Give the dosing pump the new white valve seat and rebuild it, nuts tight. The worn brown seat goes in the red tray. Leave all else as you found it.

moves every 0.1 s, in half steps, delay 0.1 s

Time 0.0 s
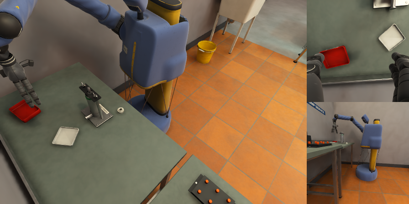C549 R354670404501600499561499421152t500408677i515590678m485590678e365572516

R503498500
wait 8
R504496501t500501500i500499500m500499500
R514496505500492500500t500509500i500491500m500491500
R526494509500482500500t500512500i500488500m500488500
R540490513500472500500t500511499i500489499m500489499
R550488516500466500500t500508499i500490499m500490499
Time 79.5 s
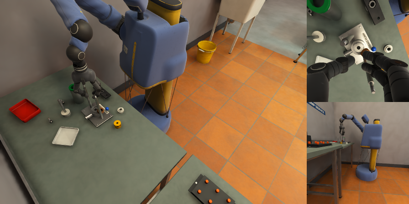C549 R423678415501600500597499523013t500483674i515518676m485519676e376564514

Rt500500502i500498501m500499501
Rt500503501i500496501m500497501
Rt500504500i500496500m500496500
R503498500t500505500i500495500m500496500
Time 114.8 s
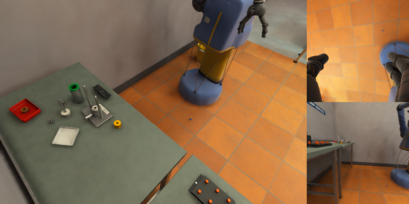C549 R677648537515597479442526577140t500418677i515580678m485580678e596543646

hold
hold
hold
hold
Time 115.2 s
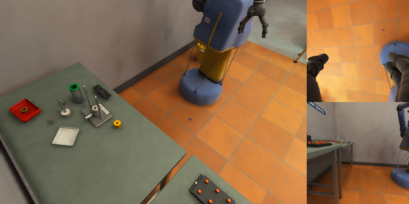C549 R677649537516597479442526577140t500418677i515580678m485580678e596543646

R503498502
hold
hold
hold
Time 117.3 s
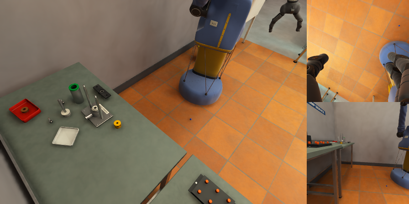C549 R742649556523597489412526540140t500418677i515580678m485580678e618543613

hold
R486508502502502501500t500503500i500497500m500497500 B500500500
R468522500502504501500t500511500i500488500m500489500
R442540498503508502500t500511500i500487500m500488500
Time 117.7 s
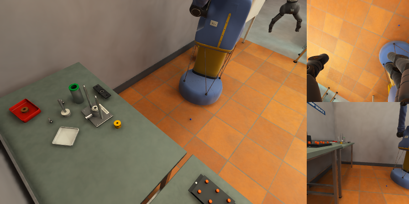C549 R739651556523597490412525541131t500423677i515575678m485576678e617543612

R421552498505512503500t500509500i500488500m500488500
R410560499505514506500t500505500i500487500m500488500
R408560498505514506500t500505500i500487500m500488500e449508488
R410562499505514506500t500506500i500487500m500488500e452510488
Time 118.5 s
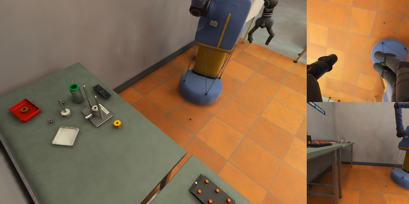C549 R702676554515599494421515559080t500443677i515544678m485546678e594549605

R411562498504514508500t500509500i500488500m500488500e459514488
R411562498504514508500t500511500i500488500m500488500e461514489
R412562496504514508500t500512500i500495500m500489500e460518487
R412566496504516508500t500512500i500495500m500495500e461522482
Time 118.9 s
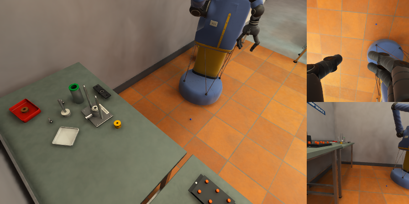C549 R685688553510599495426511566056t500453677i515531678m485533678e587551603

R416570497503514507500t500512500m500496500e465524480
R421574498503514507500i500500501m500499500e467528474
R425578498503514507500t500507498i500494499m500493499e472532468
R428584498503514507500t500504500i500499500m500499500e475536463
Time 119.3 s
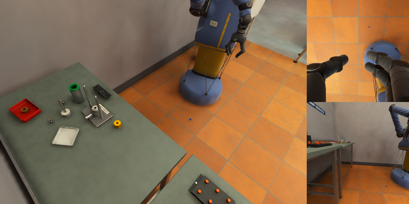C549 R665706552506600498434506575038t500467676i515528678m485527678e577558597

R434586497503514507500t500507499i500495499m500496499e480540459
R440590499502514504500t500514496i500490497m500491497e482546456
R445596498502512504500t500501500i500501500m500502500e484552450
R452598498501512506500e489558443
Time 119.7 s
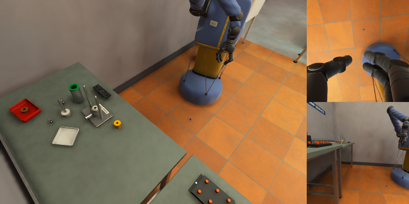C549 R651725551503600499441502581021t500478674i515521676m485521676e573567588

R458600500499512504500e492564443
R464602502500512503500t500497501i500503501m500503501e493566441
R469604502500512503500e494572439
R476606500499510502500e498580437
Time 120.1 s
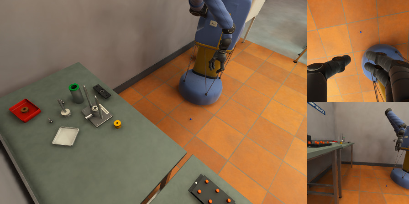C549 R644744550501600500448500585033t500472676i515527678m485527678e572577579

R481608499499510502500e500586438
R486608500499510502500e503588441
R487610501499510502500e502594442
R490610500499508502500e502596445
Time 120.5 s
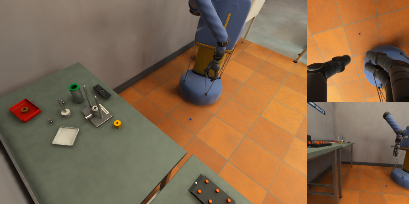C549 R639771550500600501455500589033t500471676i515527678m485527678e572599564

R492608501497508500500e503596451
R492608501497508500500e500600456
R492610501499510502500e500604458
R490610500500510500500e499606463
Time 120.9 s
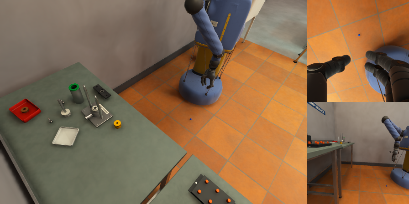C549 R637794550500600500461500592033t500471676i515527678m485528678e573620554

R490608500498510499500e499604470
R492608501497508500500e497606473
R492612501499508502500e497608476
R491610499499508502500e498608482
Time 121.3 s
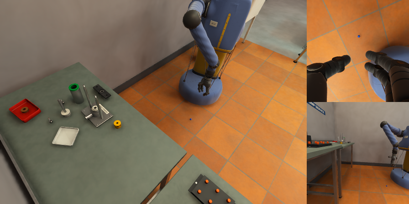C549 R635815550500600500466500594033t500471676i515527678m485528678e573636549

R491610499498510499500e499606487
R492610501498510499500e496606492
R490606500497510500500e496604495
R492610501497508500500e488618504
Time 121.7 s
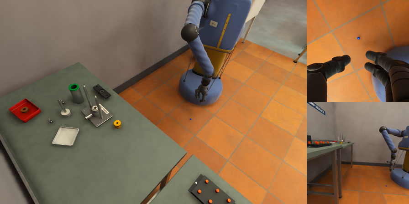C549 R633838550500600501473500596033t500471676i515527678m485528678e573658546

R490610500499508502500e477618511
R490612500500510500500e460636525
R494608498498510499500e440650543
R493610500497508500500e427662561
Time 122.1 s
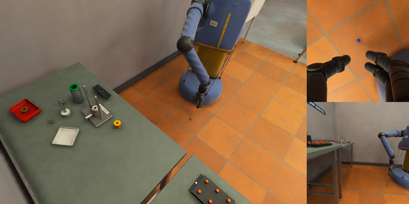C549 R631862549500600501479499598033t500471676i515527678m485528678e569683548

R493610500497508500500e432666575
R492612501497510500500e445664584
R490610500497510500500e459656589
R491600499497508500500e474636585
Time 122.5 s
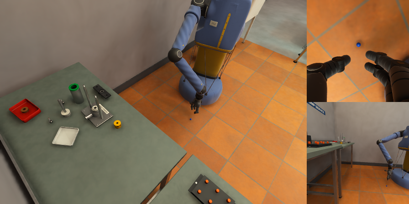C549 R629886549500600501486499599033t500471676i515527678m485528678e556716562

R494588498497506500500e488616575
R498572499497504500500e496592564
R498558499e503572551
R501544498e508550533
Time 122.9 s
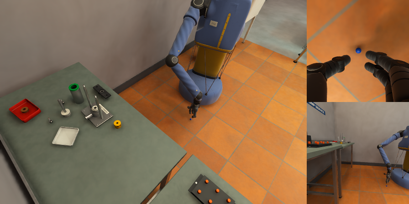C549 R627904549500600501489499599033t500471676i515527678m485528678e553741578

R501538498e514532518
R502522497
R501506498
hold
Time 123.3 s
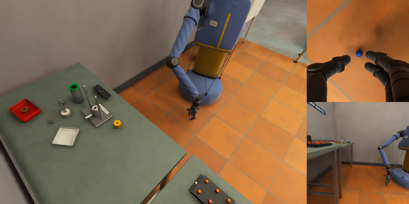C549 R627911549500600500490500599033t500471676i515527678m485528678e555748582

hold
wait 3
R500496497
hold
hold
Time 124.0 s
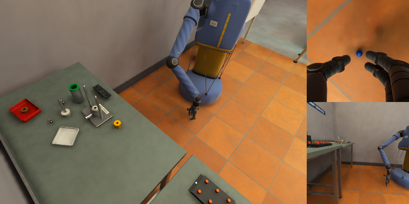C549 R627910549500600500489500599033t500471676i515527678m485528678e555748582

hold
R502516504501500498500t500501500i500499500m500499500
R504534505t500504499i500496499m500497499
R504548505t500501500i500499500m500499500
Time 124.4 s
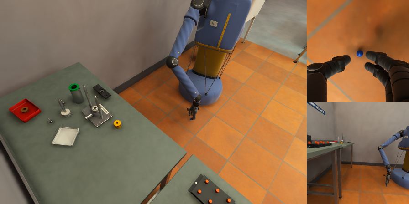C549 R627911549500600500489500599033t500471676i515527678m485527678e556749582

R503548500t500503499i500497499m500497499
R500542500t500500501i500500501m500501500
R500528500t500503500i500498500m500498500e512526518
R498512499t500506499i500496499m500496500
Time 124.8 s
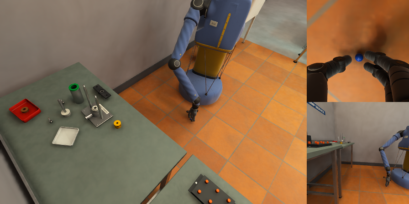C549 R628922550501600501490499599028t500474676i515525678m485525677e562755585

Rt500499500i500500499m500499501
Ri500501501
Rt500502501i500498501m500497501
Rm500495500
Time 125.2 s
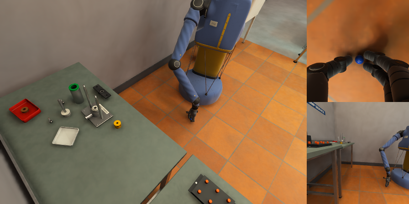C549 R628923550501600500490500599026t500475676i515523677m485524678e562757586

Ri500495500m500494500
Rt500505500i500495500m500494500
Rt500505500i500495500m500494500
Rt500505500i500495500m500494500
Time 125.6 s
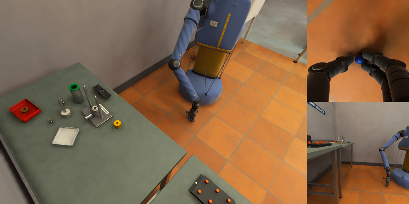C549 R628923550501600500490500599016t500480677i515519678m485518678e562757586

Rt500501500i500499500m500499500
Rt500503498i500497498m500497498
Rt500507497i500495498m500495498
Rt500509496i500494497m500494497
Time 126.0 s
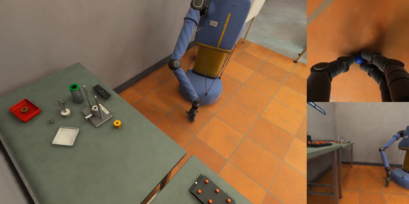C549 R628923550501600500490500599012t500482677i515517678m485515679e562757586

Rt500508497i500494498
hold
hold
R500496500
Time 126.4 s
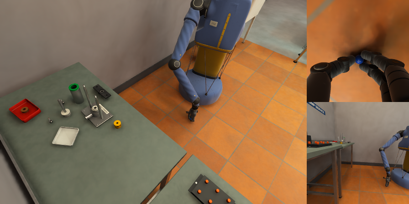C549 R628923550501600500490500599010t500483676i515516678m485514678e562757586

hold
R500494500
R502494501
R500488500
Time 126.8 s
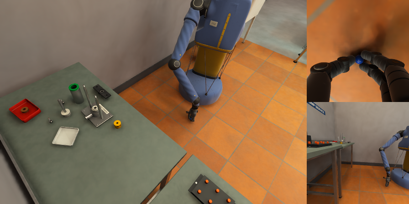C549 R628923550501600500490500599010t500483676i515516678m485514678e561757586

R500482500
R500474500
R500470503
R499476502
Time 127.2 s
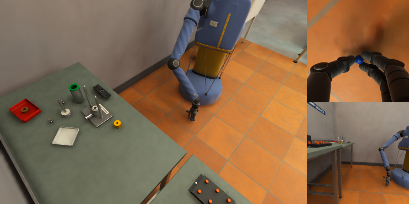C549 R628918550501600500490500599010t500483676i515516678m485514678e558754585

hold
hold
hold
R502484501500502500500
R502468501500504500500
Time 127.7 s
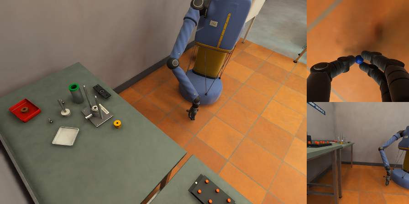C549 R628917550501600500490500599010t500483676i515516678m485514678e557753585

R500438500500506500500
R500414500500508500500
R498396499500510500500
R500390500502510501500
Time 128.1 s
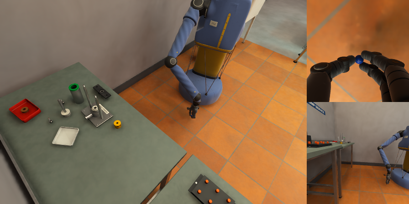C549 R628903550501600499494501600010t500483676i515516678m485514678e548746584

R499386502502512501500e459444485
R502386501502512501500
R500384500502512501500
R500384500503510500500
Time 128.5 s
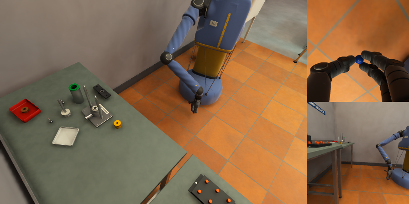C549 R628880550501600499503501600010t500483676i515516678m485514678e539734582

R500384500503512500500
R500386500502512501500e474442484
R500386500502512501500e480440481
R500386500502510501500e481440482
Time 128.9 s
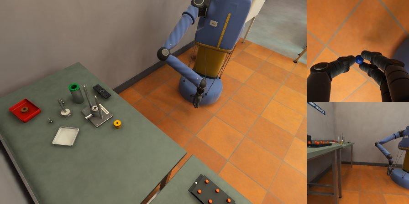C549 R628856550501600499511501599010t500483676i515516678m485514678e532722579

R502386501502510501500e483440483
R502384501502512501500e483436483
R500386500503512502500
R501386498503512502500m500496499
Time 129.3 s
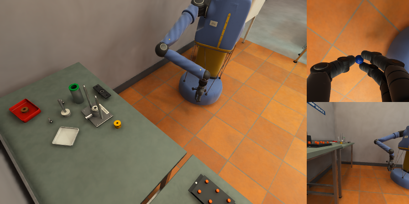C549 R628833550501600499519501598010t500483676i515516678m485514678e528709576

R503384500502512501500
R503386500503512500500
R507384497503510500500
R508386496502510501500e498424482
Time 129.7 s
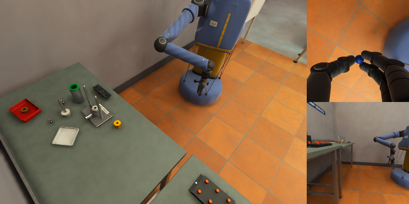C549 R628809550501600500527500596010t500483676i515517678m485514678e526696573

R511384495502512501500e501420481
R512386494502512501500
R515386493502512501500
R517386493502512501500e509420484
